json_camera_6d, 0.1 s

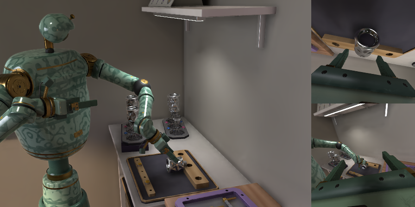R -246 -7 1136, 75 -14 65, 66 9 -75, 110. L 82 243 1531, 65 67 34, -20 -29 94, 83. Base. Camera 784, -3 -95 -30
{"right": {"position": [-0.246, -0.007, 1.136], "rotation": [-0.044, -0.987, -0.156, 0.660, 0.089, -0.746], "gripper": 0.110}, "left": {"position": [0.082, 0.243, 1.531], "rotation": [-0.731, 0.680, 0.056, -0.195, -0.287, 0.938], "gripper": 0.083}, "base": [0.000, 0.000, 0.000]}

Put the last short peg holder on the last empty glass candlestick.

{"right": {"position": [-0.246, -0.007, 1.136], "rotation": [-0.044, -0.987, -0.156, 0.660, 0.088, -0.746], "gripper": 0.110}, "left": {"position": [0.082, 0.246, 1.532], "rotation": [-0.733, 0.678, 0.057, -0.192, -0.286, 0.939], "gripper": 0.083}, "base": [0.000, 0.000, 0.000]}
